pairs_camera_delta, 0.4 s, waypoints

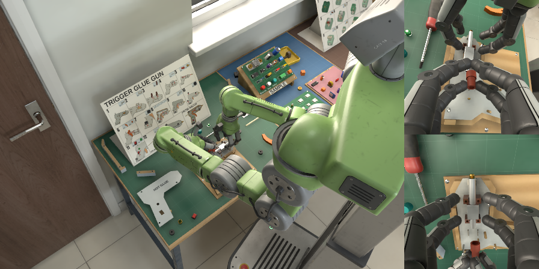R 98 24 1456, -3 61 79, 62 64 -46, 31, tips 18 -24 147, 18 23 147, -18 23 146, -18 -23 146. L 33 51 1408, 62 13 77, 65 46 -60, 0, tips 18 5 147, 18 -7 146, -18 -13 147, -18 13 147. Base. Camera 2009, 0 -58 -81

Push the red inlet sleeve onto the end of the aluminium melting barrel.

R: rotation rx=+0.0 ry=-0.1 rz=+0.1 grip=+1 thumb thumb_x=+0 thumb_y=+0 thumb_z=+0 index index_x=+0 index_y=-1 index_z=+0 middle middle_x=+0 middle_y=-1 middle_z=+0 ring ring_x=+0 ring_y=+0 ring_z=+0 | L: position x=+0 y=+10 z=+20 rotation rx=+1.4 ry=+0.4 rz=-1.4 grip=+1 thumb thumb_x=+0 thumb_y=-2 thumb_z=-2 index index_x=+0 index_y=+4 index_z=-1 middle middle_x=+0 middle_y=+5 middle_z=-2 ring ring_x=+0 ring_y=-6 ring_z=-2 | base forward=-1 left=+1 turn_left=+0.0
